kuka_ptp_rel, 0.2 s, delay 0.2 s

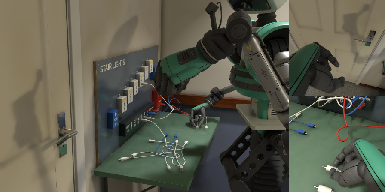R joints 136 136 -143 66 122 -67 -56, 179 -558 818, 6 58 -81, 100 -10 0, 1, tips 17 35 122, 16 60 124, 6 44 73, -10 40 66, -22 39 59. L joints -4 49 57 121 85 -101 33, 337 422 1219, 15 -56 -81, -96 -27 1, 14, tips 15 -26 124, 15 -67 125, 6 -43 74, -10 -41 66, -21 -39 60. Torso joints 356. Base. Camera 342 1215 1389, 7 -97 -23, -100 -7 1

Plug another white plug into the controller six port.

R: PTP_REL {A1 0.00, A2 0.04, A3 0.00, A4 -0.03, A5 0.01, A6 -0.01, A7 -0.06}
R: GRIP(9.7)
R: SET_thumb({thumb_x -0.5, thumb_y 3.8, thumb_z -0.5})
R: SET_index({index_x -0.5, index_y -3.3, index_z -0.5})
L: PTP_REL {A1 0.00, A2 -0.01, A3 0.05, A4 0.04, A5 0.02, A6 -0.03, A7 0.02}
L: GRIP(14.5)
